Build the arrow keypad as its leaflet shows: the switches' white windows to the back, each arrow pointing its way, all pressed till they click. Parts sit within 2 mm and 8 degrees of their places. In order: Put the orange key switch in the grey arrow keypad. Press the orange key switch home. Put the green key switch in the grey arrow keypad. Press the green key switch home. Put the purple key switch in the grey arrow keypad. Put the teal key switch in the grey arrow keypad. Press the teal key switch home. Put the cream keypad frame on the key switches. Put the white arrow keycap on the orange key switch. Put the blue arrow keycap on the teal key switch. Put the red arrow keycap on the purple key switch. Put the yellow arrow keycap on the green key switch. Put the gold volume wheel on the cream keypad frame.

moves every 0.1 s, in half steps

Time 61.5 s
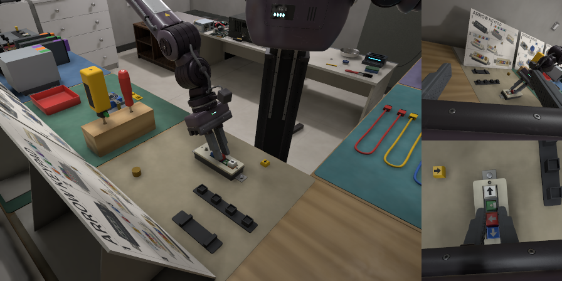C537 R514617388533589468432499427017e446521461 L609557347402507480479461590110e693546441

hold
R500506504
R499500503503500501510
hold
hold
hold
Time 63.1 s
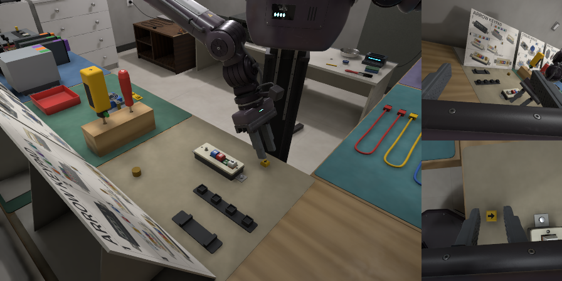C537 R543616390534588467432500427032e458521442 L609557346402507480479461590110e693546441

R508526503
R497514503
hold
hold
hold
R500508500499504498500
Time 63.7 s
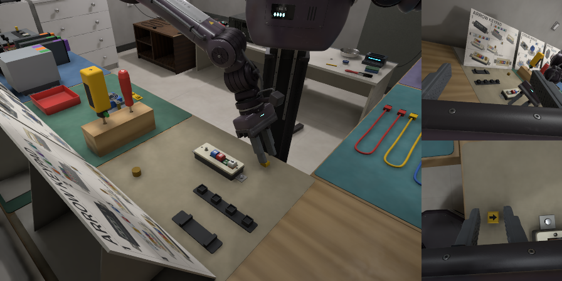C537 R543619390535588467432500427032e459523441 L609557347402507480479461590110e693545441

R497518499499508498500
R498516501500506500500
R499508503
R499504503
hold
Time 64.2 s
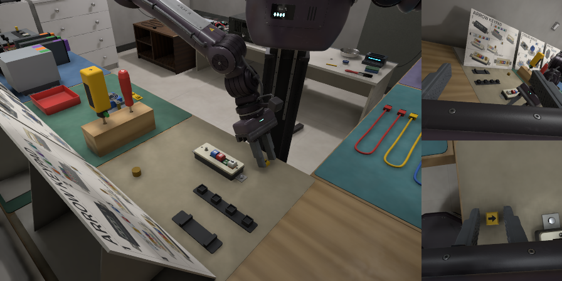C537 R543623389534588466429500430032e459525440 L609557346402507480479461590110e693545441

hold
R499498503500500500475
hold
hold
hold
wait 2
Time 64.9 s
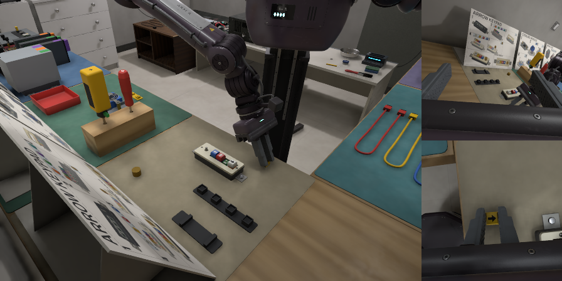C537 R543622389533588466429500430017e459525440 L609557347402507480479461590110e693545441

hold
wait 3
R498482501
R494462502
R478444499
R455438496500498500500
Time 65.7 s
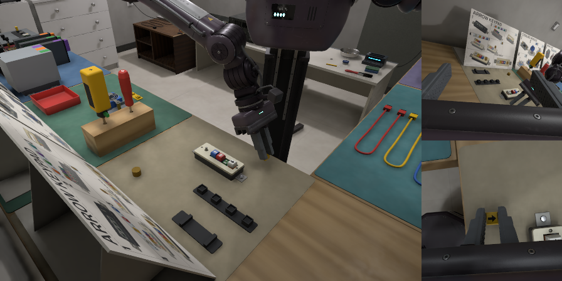C537 R541615389533588465429500430017e457521443 L609557346402507480479461590110e693545441

R429458491
R410484489500496500500e465488556
R411502490e470496552
R426508490500496500500e476504541
R455512496e487508521
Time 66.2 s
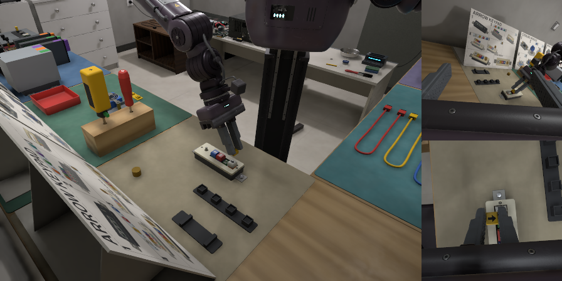C537 R520611386535588467431500427017e448519458 L609557347402507480479461590110e693546441

R480516500e497506503
R494512501
hold
hold
hold
hold
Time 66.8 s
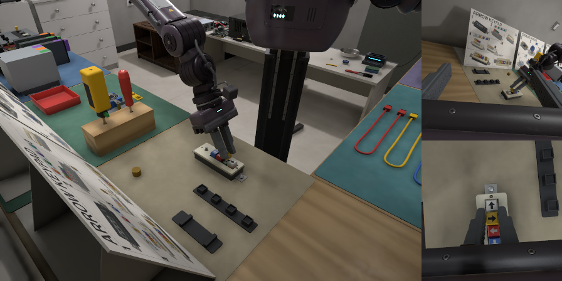C537 R518613385535588467431500427017e447519458 L609557347402507480479461590110e693546441

hold
R499506503
R499514503
R498514501
R499512503
R498512505
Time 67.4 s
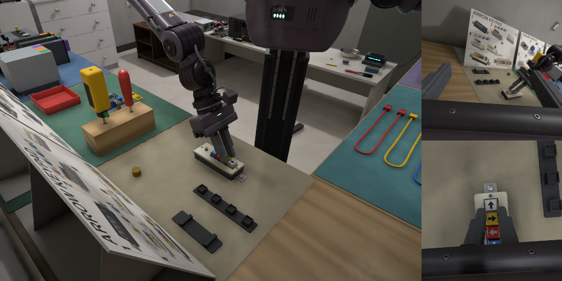C537 R518616385535588467431500427017e448521458 L609557346402507480479461590110e693546441

R498512505
R498512505
hold
hold
R498506505
R499500503502500499510
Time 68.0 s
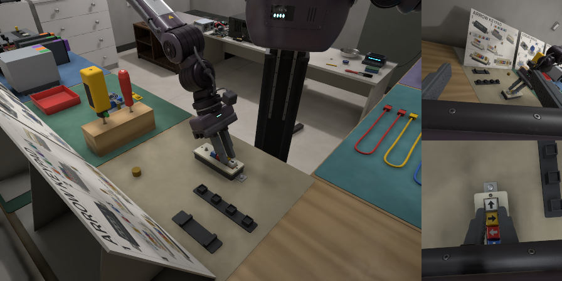C537 R517616385535588467431500427017e447521458 L609557347402507480479461590110e693546441

hold
hold
hold
R498494501500500500509
R492484501500502500500
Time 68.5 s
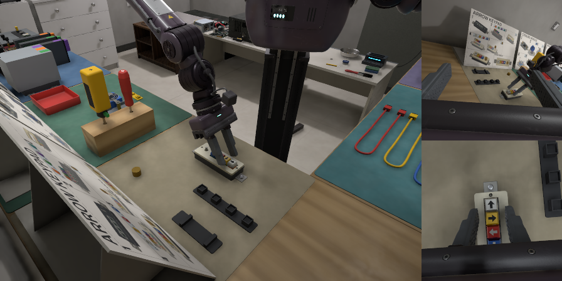C537 R517616385535588467431500427036e447521458 L609557346402507480479461590110e693546441

R478472501501506502500
R443476498502514504500
R411484495503522503500
R395492495505526502500e486494539
R391498495506528504500
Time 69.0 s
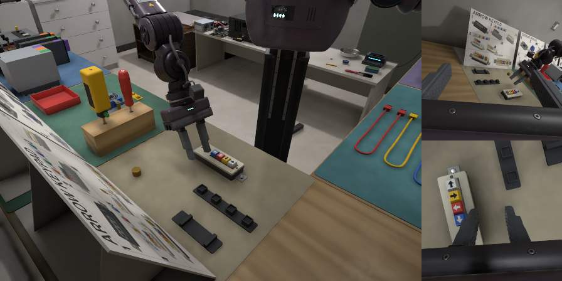C537 R497611383527590464419500441036e444519467 L609557347402507480479461590110e693546441

R393500494504528505500
R394500496506528504500
R394502496506528504500
R395506495505526502500
R407516496505524502500
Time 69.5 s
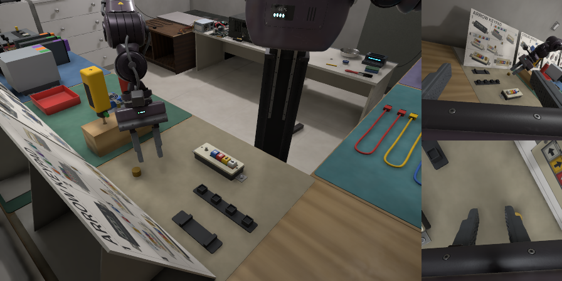C537 R467613381515592464407501464036e441521474 L609557347402507480479461590110e693546441

R427522497503520503500
R458526498
R487522501501504502500
R499512503
hold
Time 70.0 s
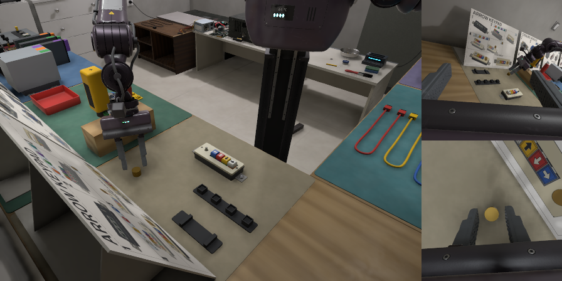C537 R460618381511593465404500471036e441523473 L609557347402507480479461590110e693546441

hold
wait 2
R501512502
R503524501
R501522502
R501514502
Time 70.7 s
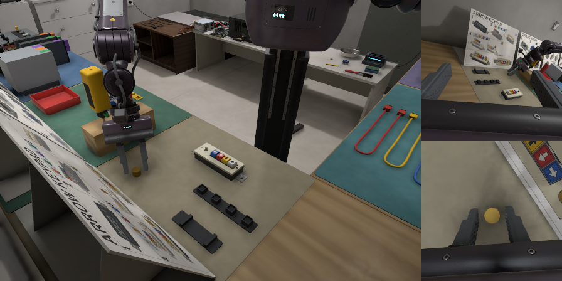C537 R460622381511593465404500471036e442524472 L609557347402507480479461590110e693546441

hold
hold
R499498503500500500473
hold
hold
hold
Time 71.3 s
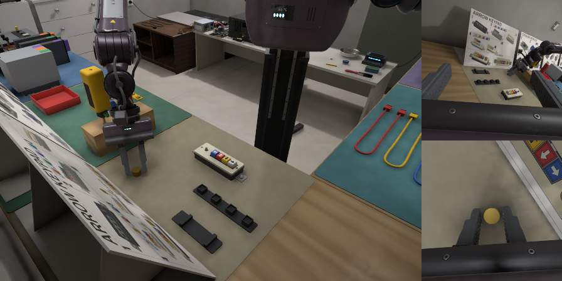C537 R460623381511593465404500471022e442524472 L609557347402507480479461590110e693546441

hold
hold
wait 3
R501482502
R503464503
R522448510
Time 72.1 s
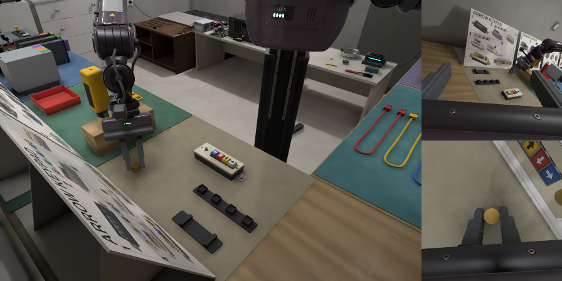C537 R461618381511593465404500471021e442523473 L609557346402507480479461590110e693546441

R545442520
R566456528
R580480533
R589492534
R589498536
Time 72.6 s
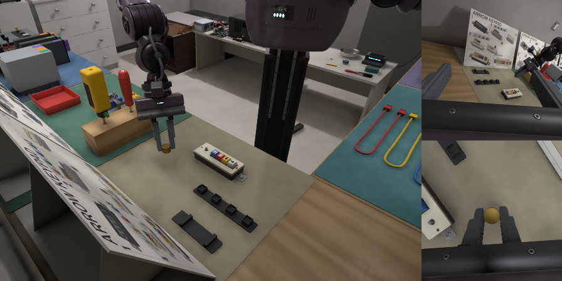C537 R481610389510593464404500471021e441521477 L609557347402507480479461590110e693546441

R589500536
R587502535
R577504532e509494466
R566508528e508494468
R541512519e507502475
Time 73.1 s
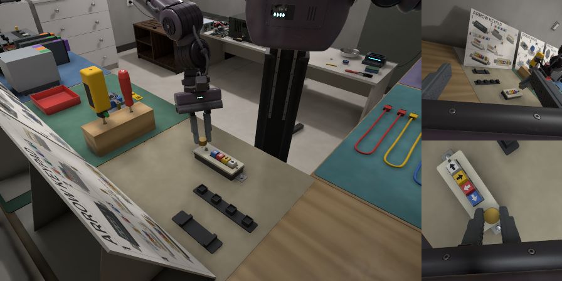C537 R502612397510593465404500471021e443521469 L609557347402507480479461590110e693546441

R517516510e505504482
hold
hold
R501498502
hold
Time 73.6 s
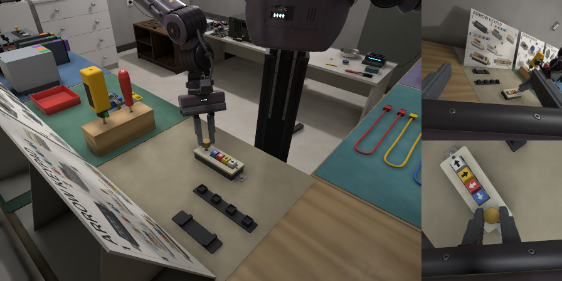C537 R504613398511593465404500471021e443521468 L609557347402507480479461590110e693546441

hold
hold
R498502501
R498508501498500501500
R499510503
R499510503
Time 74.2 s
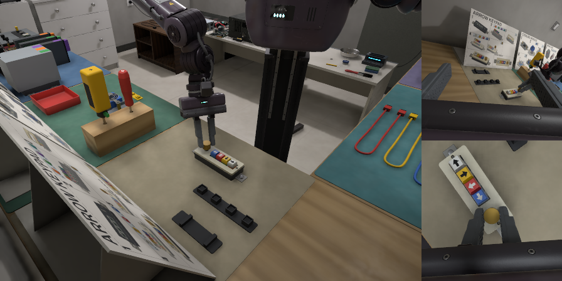C537 R504615398510593464404499471021e443522467 L609557347402507480479461590110e693546441

R499512503
R500520504
R499526507
R501522506
R499516507
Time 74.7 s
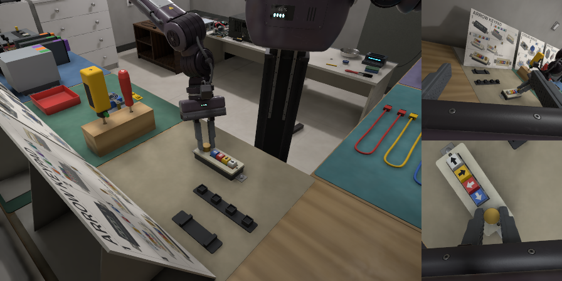C537 R504617398510592463404499471021e443523467 L609557347402507480479461590110e693546441

hold
hold
hold
R500508504
R499500503504498498510
hold
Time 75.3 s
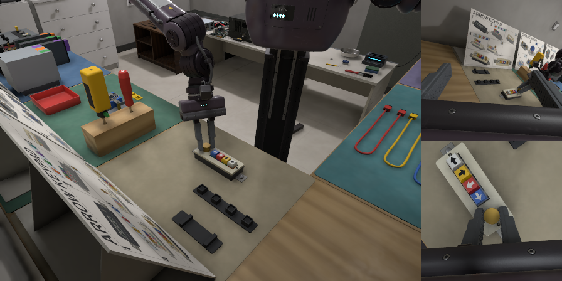C537 R504617398511593464404500471021e443523467 L609557346402507480479461590110e693546441

R499498503501500502500
hold
hold
hold
R499498503
R499486503
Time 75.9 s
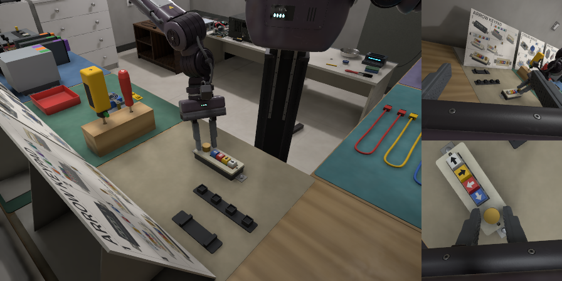C537 R504617398510593464404499471031e443523467 L609557347402507480479461590110e693546441

R501468502
R500444504
R500428511497500499539
R502422519495500498500e493474535
R504424529495500498500
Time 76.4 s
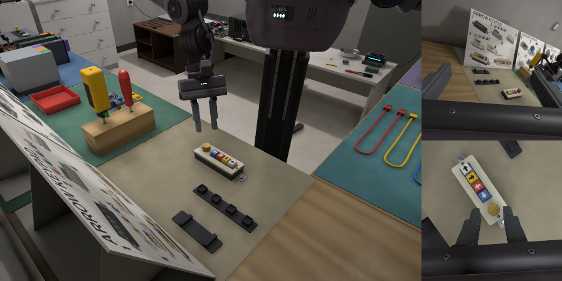C537 R504601400511592462404500471031e442518473 L609557347402507480479461590110e693546441

R503430533492500497500
R504442535492500497500
R503458527493500499500
R503476516
R501490508
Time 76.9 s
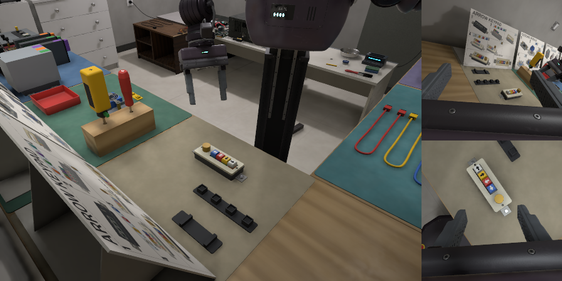C537 R505587407513589457404499471070e440517484 L609557347402507480479461590110e693546441

hold
hold
hold
hold
R499498503
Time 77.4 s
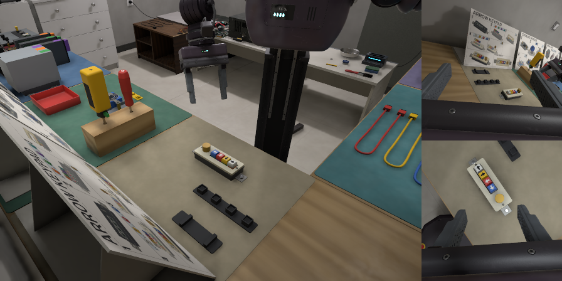C537 R505587407513589457404500471070e440517484 L609557347402507480479461590110e693546441

hold
hold
hold
hold
hold
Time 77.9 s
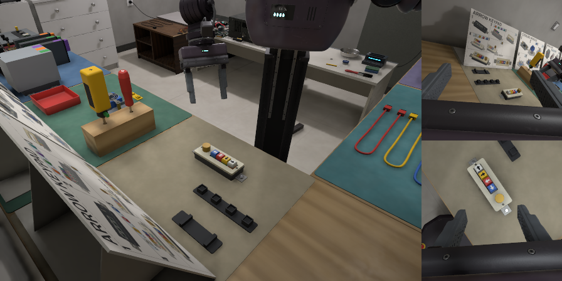C537 R505587407513589457404500471070e440517484 L609557347402507480479461590110e693546441

done
